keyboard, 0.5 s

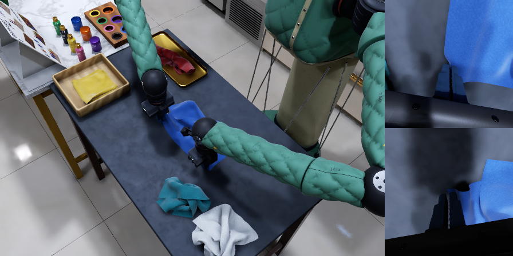R -119 1086 824, 3 100 2, 79 -4 61, 5. L 47 1086 624, 2 100 3, 79 -3 61, 2. Base. Camera 1104, 0 81 58, 100 0 0

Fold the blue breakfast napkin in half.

R> a4 r13 s3 j1 z35 L> d1 r4 x2
